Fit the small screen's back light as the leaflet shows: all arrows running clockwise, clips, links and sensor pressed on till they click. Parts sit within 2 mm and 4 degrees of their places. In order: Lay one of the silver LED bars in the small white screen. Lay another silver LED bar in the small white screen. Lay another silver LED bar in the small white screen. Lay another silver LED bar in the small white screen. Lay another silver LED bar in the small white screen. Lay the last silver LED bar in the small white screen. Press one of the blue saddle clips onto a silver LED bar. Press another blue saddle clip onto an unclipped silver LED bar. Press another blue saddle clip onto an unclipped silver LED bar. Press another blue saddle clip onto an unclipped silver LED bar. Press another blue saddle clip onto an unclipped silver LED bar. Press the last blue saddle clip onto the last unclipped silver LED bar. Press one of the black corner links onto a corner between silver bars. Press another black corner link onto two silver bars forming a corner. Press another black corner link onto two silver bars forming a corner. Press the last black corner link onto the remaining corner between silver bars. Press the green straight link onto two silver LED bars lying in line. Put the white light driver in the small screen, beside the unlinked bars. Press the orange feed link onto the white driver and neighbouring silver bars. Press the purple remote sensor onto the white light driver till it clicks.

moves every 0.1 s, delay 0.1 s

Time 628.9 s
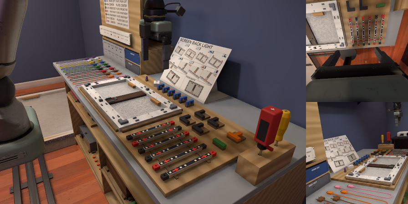C527 R501553421500600500553500415110e411488416

hold
R500502500
R500505501
R500514503
R499527506500500500460
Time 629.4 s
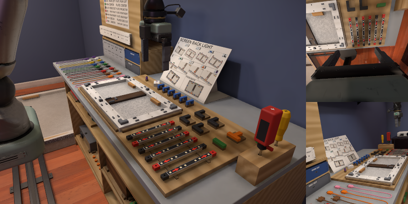C527 R501555421500600500553500415110e411488416

R499540509500500500460
R499551511500500500460
R499557512500500500460
R498559512
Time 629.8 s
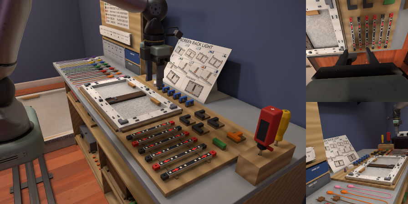C527 R500574425500600500553500415041e413489417

R498558512
R498557512
R498551510
R499543508
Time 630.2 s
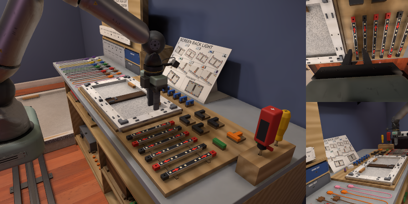C527 R499600430500600500553500415030e421494419

R500532506
R499523503
R499513501
R500505501
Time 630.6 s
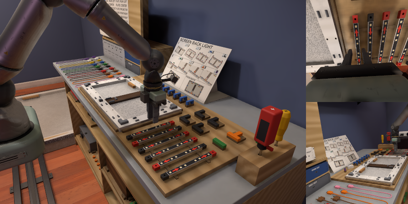C527 R499613432500600500553500415030e428499421

hold
R500500500
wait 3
R501502498
R502505497
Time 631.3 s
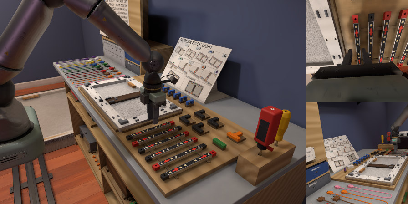C527 R499614432500600500553500415030e429499421

R502510498
R501513499
R500514500
R500514500
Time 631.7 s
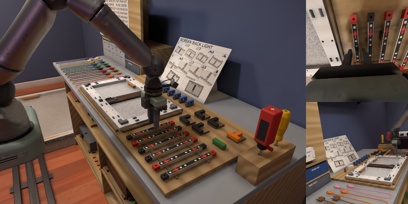C527 R500618432500600500553500415030e431501421

R500512500
R500508500
R500504500
R500502500
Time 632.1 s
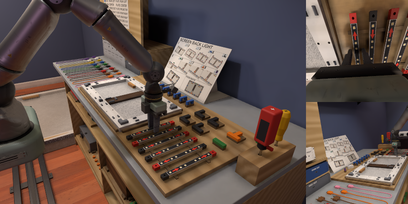C527 R500623432500600500553500415030e433503422

hold
R500501500500499500470
hold
R500500500500500500500
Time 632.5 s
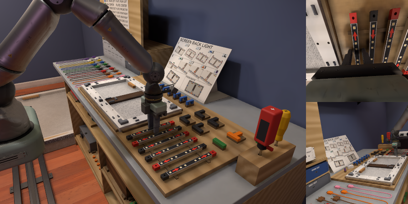C527 R500623432500600500554500416030e434503422

hold
hold
hold
hold
hold
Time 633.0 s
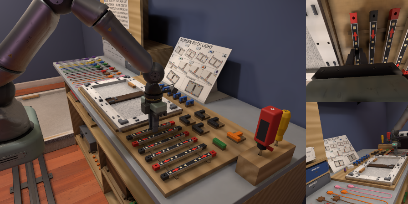C527 R500623432500600500553500415015e433503422

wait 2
R500493500
R499485502
R495475509
R490469519
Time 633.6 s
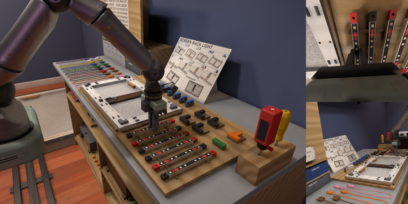C527 R500620432500600500553500415015e432502421

R483474534
R477484546
R473491554
R471493556
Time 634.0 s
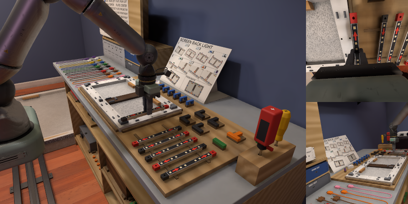C527 R492609446500600500553500415015e423496427

R470495558
R470495558
R470496558
R470497558
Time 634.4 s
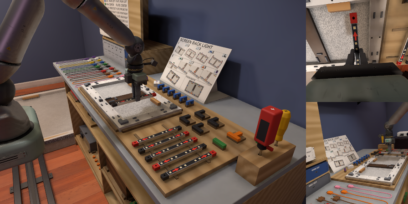C527 R479607471500600500553500415015e416493436

R471499558
R471500558
R471500558
R471501558
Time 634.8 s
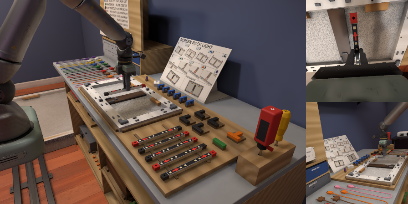C527 R466606496500600500553500415015e412494447

R470502558
R470503558
R470504558
R471505558
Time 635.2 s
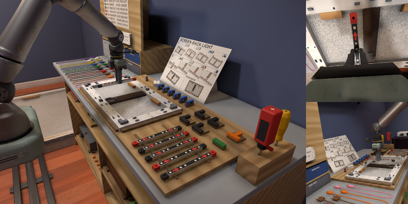C527 R453607522500600500553500415015e409499460

R471505556
R472505554
R476506548
R480507539
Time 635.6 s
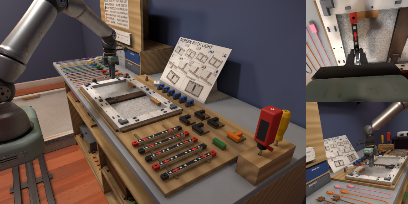C527 R440609547500600499553500415015e406508474

R486508528
R490510519
R495510510
R498508504
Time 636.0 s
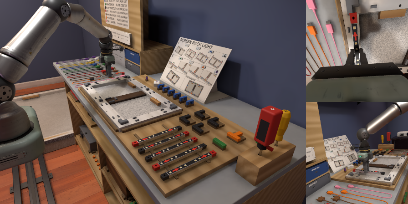C527 R433613560500600500553500415015e403516483

R500505501
R500503500
hold
hold
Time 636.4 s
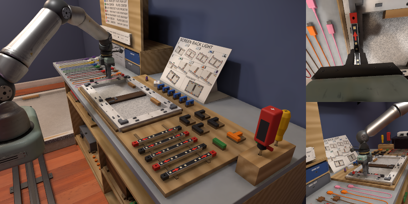C527 R432615561500600500553500415015e403518485

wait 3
R500501500
R500503500
R500505500
R500507500
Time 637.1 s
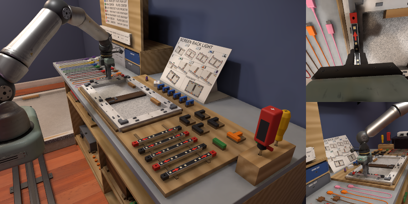C527 R432616561500600500553500415015e404518485

R500507500
R500506500
R500504500
R500502500
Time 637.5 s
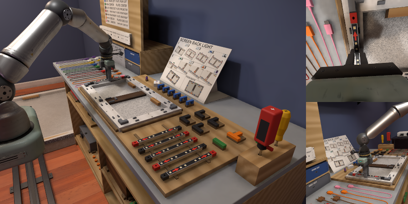C527 R432619561500600500553500415015e404519485

hold
hold
R500502500500500500511
hold
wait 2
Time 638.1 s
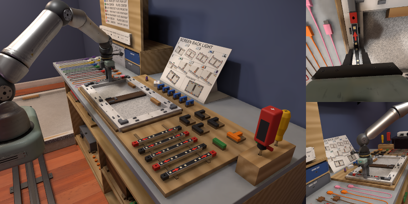C527 R432620561500600500553500415026e404520486

R500496500
R500490500
R503484495
R507480487
R513481476
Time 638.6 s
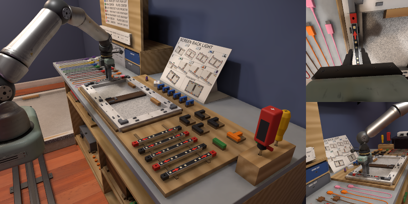C527 R433616560500600500553500415026e404518484

R519488463
R525493453
R527494447e511477466
R528495445500500500504
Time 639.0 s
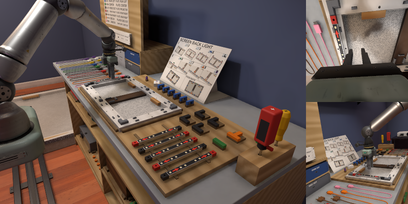C527 R441610545500600500553500415026e406508474

R529495444
R528496445
R529497445
R529497445
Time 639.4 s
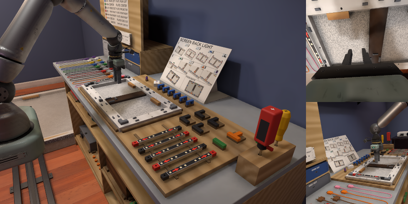C527 R453608521500600501553501415030e410499459

R529497444
R529499444
R529500445
R529500445
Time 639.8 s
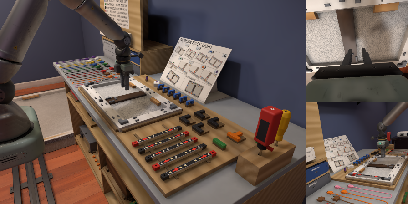C527 R466607496500600501553501415030e413495446

R529501445
R529502445
R529502444
R529503444
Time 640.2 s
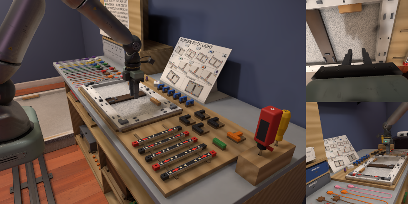C527 R479607472500600501553501415030e417494436

R529504445
R528505445
R528505445
R528505447
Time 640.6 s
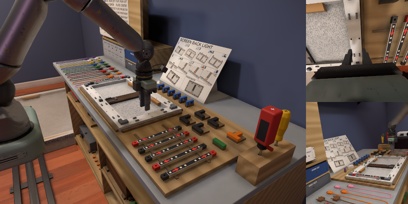C527 R492609448500600501554501416030e423496427

R526506452
R520509460
R514512472
R509512483
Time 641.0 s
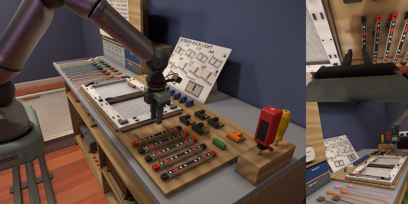C527 R503612427500600501553501415030e430500419

R505510492
R501507497
R500504500
R500502500
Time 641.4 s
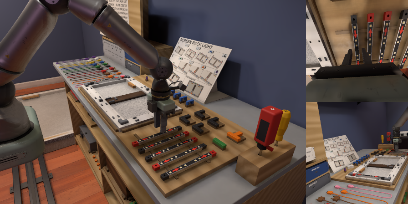C527 R506616422500600500553500415030e434503417

hold
hold
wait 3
R500503501
R500506501
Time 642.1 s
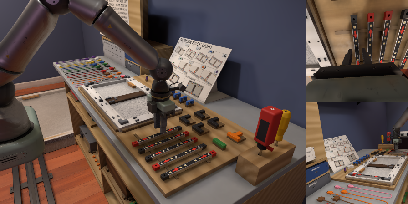C527 R506617422500600500553500415030e434503417

R500510500
R500511500
R500510500
R500508500499500500500
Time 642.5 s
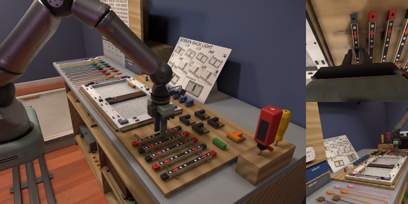C527 R506621422500600500553500415030e435505417

R500505500
R500502501
hold
R500500500500500500470
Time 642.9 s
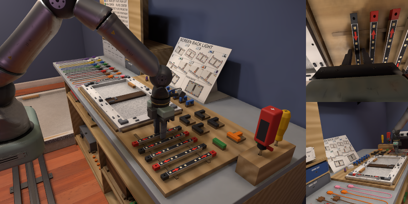C527 R506623422500600499553500415030e437506418

hold
hold
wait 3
R500494500
R498487501500501500500
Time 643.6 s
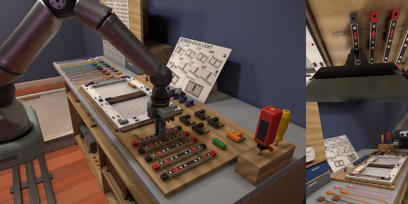C527 R506623422500600499553500415015e437506418

R494476506500504500500
R488469514500507500500
R477473525500512500500
R468482534500517501500
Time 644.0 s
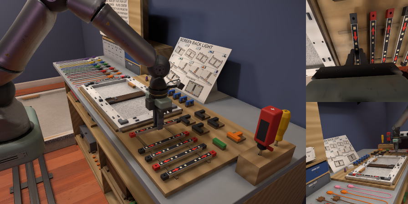C527 R503613425500600500548499412015e430501419

R462489542500520501500
R459492545500522500500
R457495546500522500500
R457496546500523500500
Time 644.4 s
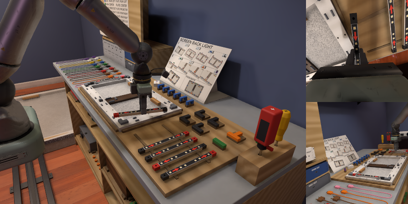C527 R487607442500600500521499402015e418492428

R458497546501523501500
R458497546501523501500
R458499546500523500500
R457500547500523500500
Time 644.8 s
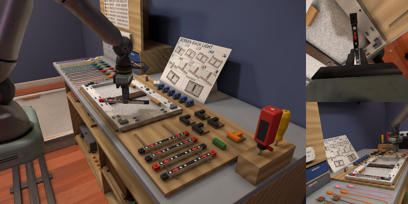C527 R468606462500600500486500401015e406488435

R458501546500523500500
R458503546500523501500
R458504546501522501500
R458504545501522500500
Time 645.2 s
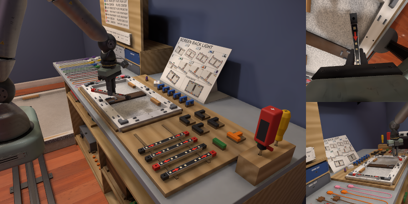C527 R449607483500600499453499412015e397486442

R458505544500522500500
R461507542500521500500
R467507536501519500500
R473506530501515500500
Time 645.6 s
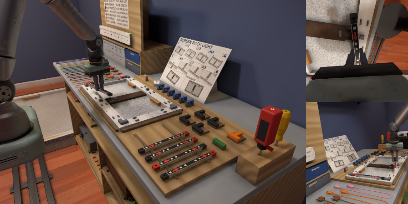C527 R431609502500600499427500432015e390488451

R481508521500510500500
R488510514500507500500e501505511
R494510507
R498508502
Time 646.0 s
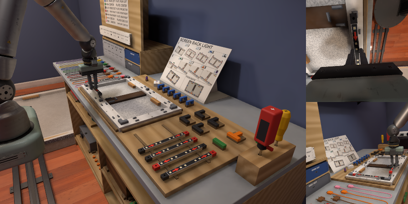C527 R422613512500600500416500446015e388490458

R499505500
R500503500
hold
hold
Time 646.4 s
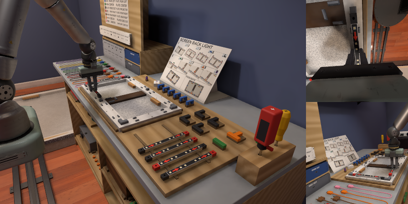C527 R421615513500600500416500446015e389491459

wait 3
R500501500500501500500
R500502500
R500505500
R500507500
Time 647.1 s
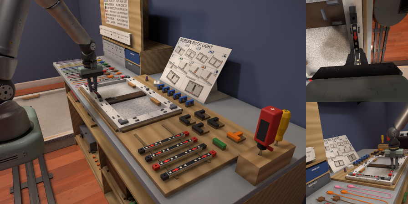C527 R421616513500600500415500447015e389491460

R500507500
R500505500
R500503500
R500502500
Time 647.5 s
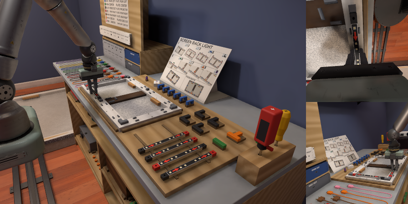C527 R421619513500600500415500447015e389492461

R500502500500500500500
hold
hold
R500500500
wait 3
R500500500500500500511
hold
hold
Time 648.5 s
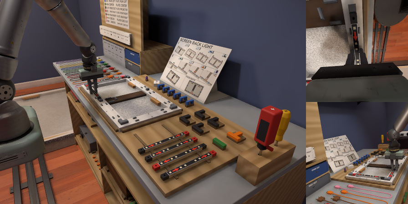C527 R421619513500600500415500447025e390493461

hold
R501498500
R502492498500499500500
R506486493500497500500
R514484484500493500500
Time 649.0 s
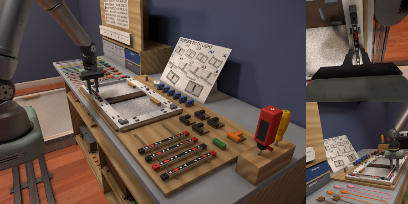C527 R421617512500600500416500446026e389492460

R523485474500488500500
R533489462500484500500
R540492455500480500504
R543494452500479500500
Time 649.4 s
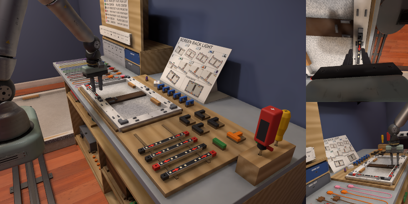C527 R431611501500600501426500433026e392488451

R543495451499478500500
R544496451499478500500
R544497451500478500500
R544498451500478500500
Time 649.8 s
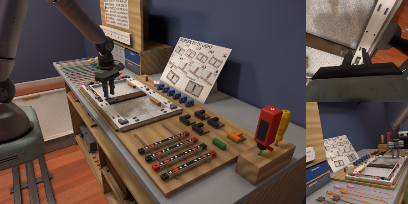C527 R451609480500600500452500413030e399487441

R544499451499478500500
R544500451499478499500
R543501451500478499500
R543502451500478500500
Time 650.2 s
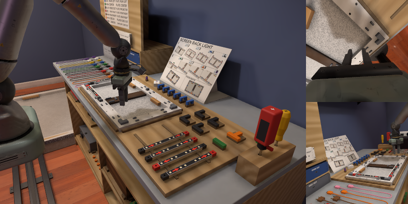C527 R470608459500600500483500401030e408488434

R544503451500478500500
R544504451500478499500
R544505451500478499500
R542506453499478500500
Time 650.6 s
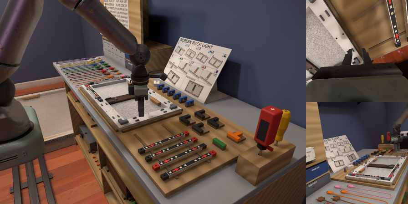C527 R490609437500600501517501401030e421494425

R540507455499479500500
R534509462500483499500
R526510470500487499500
R517510482500491499500
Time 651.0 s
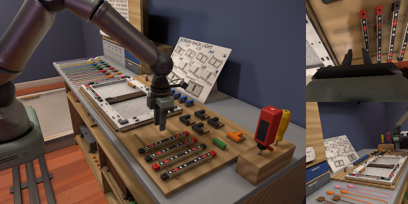C527 R507613418499600500546500411030e433502415

R509509491
R503506496500499500500
R501503499
R500501500
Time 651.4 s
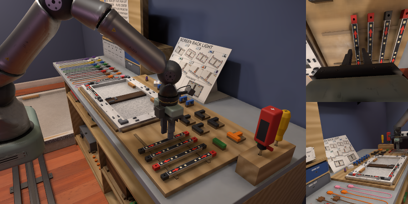C527 R512616412500600500553500415030e437507412

hold
hold
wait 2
R500503500
R500506500
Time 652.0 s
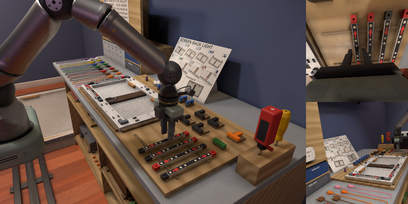C527 R512617412500600500553500415030e437507412

R500510500
R500511500500499499500
R500510500
R499508500
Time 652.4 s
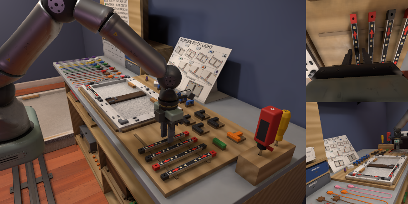C527 R512621412500600500553500415030e439508411

R500505500
R500502500
R500501500
R500501500499500500470
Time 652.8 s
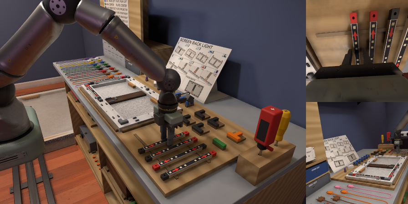C527 R512623412501600500554500416030e440509411

hold
hold
hold
hold
hold
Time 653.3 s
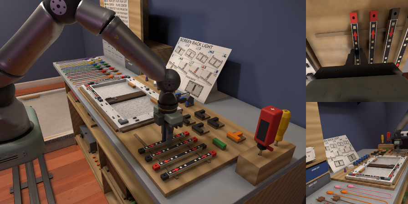C527 R512623412501600499554499416015e440509412

R500494501
R498486502500499500500
R493475506500495500500
R486468512500490500500
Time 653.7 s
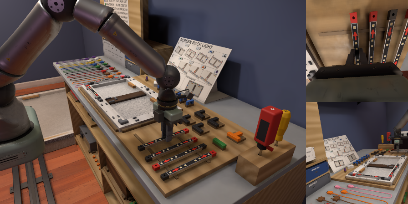C527 R511619413501600499555499416015e438508412

R474472523500482501500
R465481533500474501500
R458489538500469500500
R454493541500467500500
